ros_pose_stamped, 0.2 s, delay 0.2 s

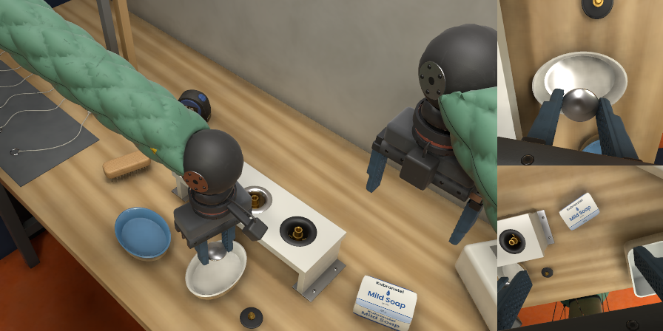R 722 -151 286, 0 0 -100, 0 -100 0, 110. L 599 90 77, 0 0 -100, -98 21 0, 36. Camera 268 -284 802, 51 47 -72, 69 -73 1
right_pose: {position: {x: 0.7223, y: -0.1509, z: 0.2857}, orientation: {x: 1.000, y: 0.001, z: -0.001, w: 0.001}}
right_gripper: {position: 0.1100}
left_pose: {position: {x: 0.5989, y: 0.0903, z: 0.0768}, orientation: {x: -0.628, y: 0.779, z: 0.002, w: 0.001}}
left_gripper: {position: 0.0358}

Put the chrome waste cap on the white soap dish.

right_pose: {position: {x: 0.7225, y: -0.1507, z: 0.2856}, orientation: {x: 1.000, y: 0.001, z: 0.000, w: 0.001}}
left_pose: {position: {x: 0.5995, y: 0.0909, z: 0.0623}, orientation: {x: -0.632, y: 0.775, z: 0.003, w: 0.001}}
left_gripper: {position: 0.0299}
